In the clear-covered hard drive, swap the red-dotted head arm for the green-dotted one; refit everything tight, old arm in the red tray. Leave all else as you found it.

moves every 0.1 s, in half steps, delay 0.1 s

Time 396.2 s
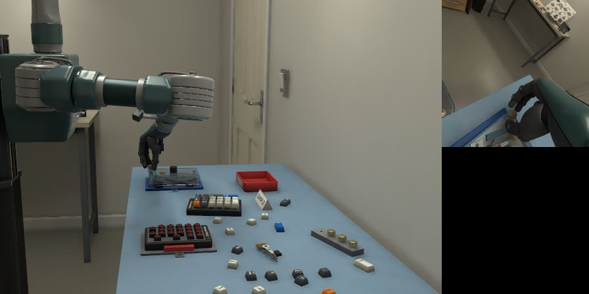C511 R447586606500600501439499579021t515529624i524564625m506565625r490540566l478539559e483525510

hold
Rt500505500i500497501m500495500
R498502502500496498500
R498502502500494500500t500506500i500496500m500495500
R497502503500492500500t500506500i500494500m500495500
R497502503500486500500t500506500i500494500m500495500
R498502502500476500500t500504500i499495500m500499500
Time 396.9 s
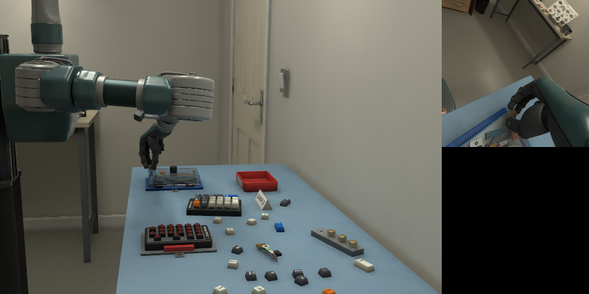C511 R447585606500600501436500577011t515533625i524560625m506560626r490540566l478539559e483525510

R498504502498458500500t500505498i499498499m500498499
R498504502498438500500t500510496i498496498m500495497r500500498l501500499
R499504504498418500500t500514494i498493497m500492496r500500497l501500497
R499502504500404500500t499515495
R499502504500398500500i499492497r500500497
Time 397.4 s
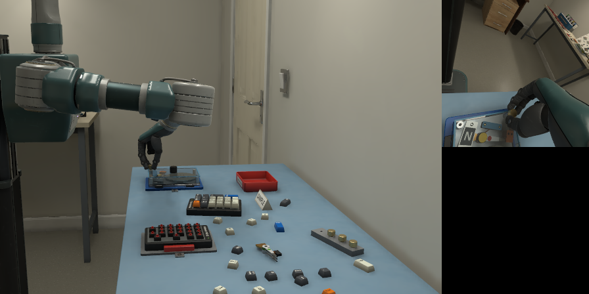C511 R447586606500600500409500540007t517536624i524559626m506558625r490540564l479539558e483529520

R500502502498398500500m499493497r500500497l501501498
R500502502498396500500t498513496l501501498
R500502502498396500500r500500497l500501498
R500502502498396500500
R500502502498396500500t497513495r500501497l500500498
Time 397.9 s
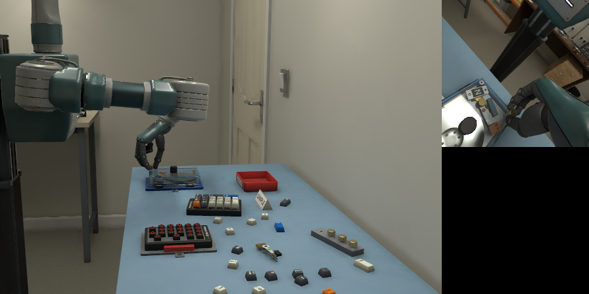C511 R447586607500600501414500450006t517536624i524558625m506558625r490540560l479540555e479529543

R500500502498396498500
R500500500498398498500r500501498l500501498
R500500500498398500500
R500500500498396500500
R500500500498396500500t500513496r500501499l500501499
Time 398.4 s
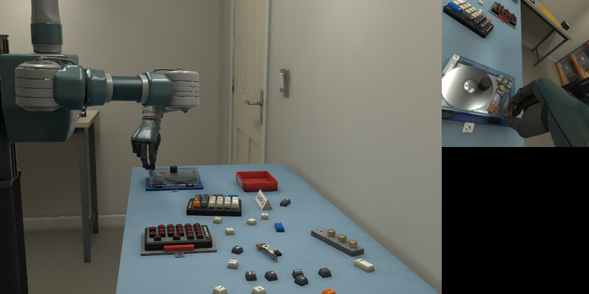C511 R447586607500600500491500400006t515536624i524557625m506559625r490541557l478541552e473524558

R500500500500398500500e496480507
R500500498500400498500e506494491
R500500498500398498500i499496498m500492496r499501499e512502482
R500500498498398500500
R500500498498398500500
